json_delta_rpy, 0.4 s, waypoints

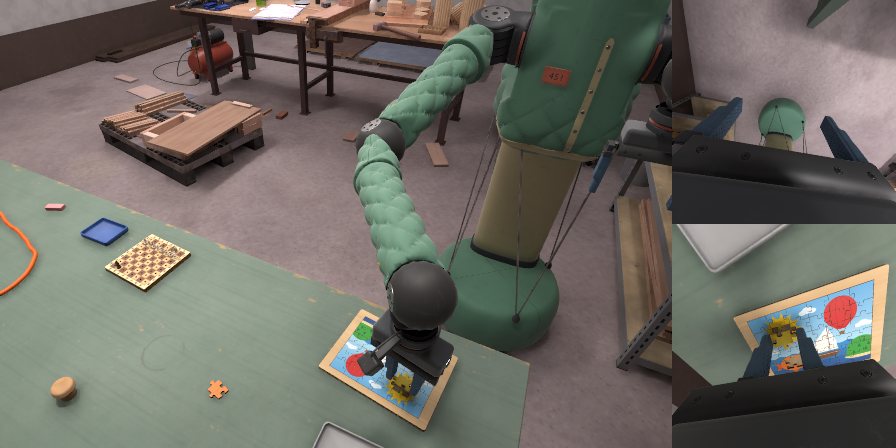R 1031 -138 34, 0 0 -100, -20 -98 0, 34. L 630 124 235, 0 0 -100, 0 -100 0, 110. Camera 1383 -83 637, -69 -35 -63, -45 89 0

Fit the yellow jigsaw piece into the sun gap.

{"right": {"position": {"x": 1.1, "y": 1.2, "z": -9.7}, "rotation": {"roll": -0.2, "pitch": -0.1, "yaw": 0.1}, "grip": 0.28}, "left": {"position": {"x": 0.0, "y": 0.2, "z": 0.0}, "rotation": {"roll": 0.0, "pitch": -0.1, "yaw": 0.0}}}
